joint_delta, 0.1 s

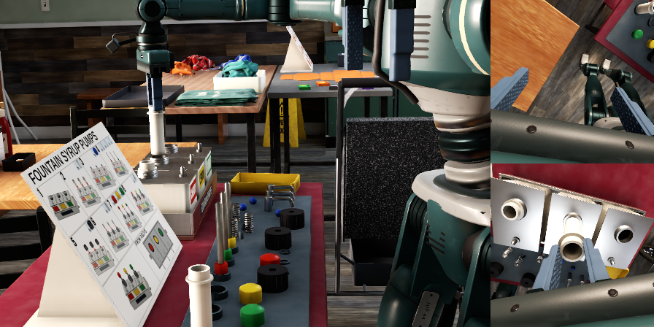R joints 95 77 -94 76 91 -90 -7, 440 -550 249, 1 0 -100, 11 -99 0, 29. L joints -4 113 26 120 121 -96 38, 321 340 410, 0 0 -100, 0 -100 0, 110. Torso joints 479. Base. Camera 679 1116 499, -25 -94 -23, -96 26 -3

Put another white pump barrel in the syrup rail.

R482502496504501522501471 B500500500
